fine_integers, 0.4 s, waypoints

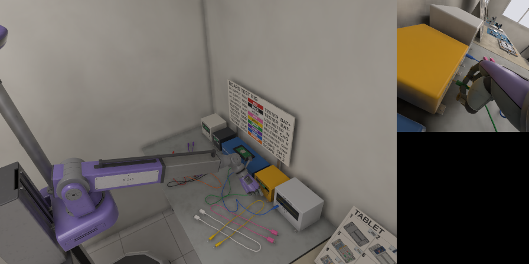R 813 -217 26, 29 -3 -96, -10 -100 0, 0, tips 18 41 104, 19 60 102, 7 33 70, -8 29 65, -17 31 56. Base. Camera 169 -889 1098, 37 73 -57, 84 -52 -12
81343,-21696,2606,30862,-1530,4547,0,1794,4098,10411,1935,5988,10219,689,3253,6963,-808,2894,6460,-1666,3100,5638,0,0,0

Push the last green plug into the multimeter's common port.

82285,-21734,2658,30760,-2138,4517,10,2088,5998,8795,2196,4442,9271,690,3265,6953,-859,2927,6337,-1583,3104,5692,4,-2,-1
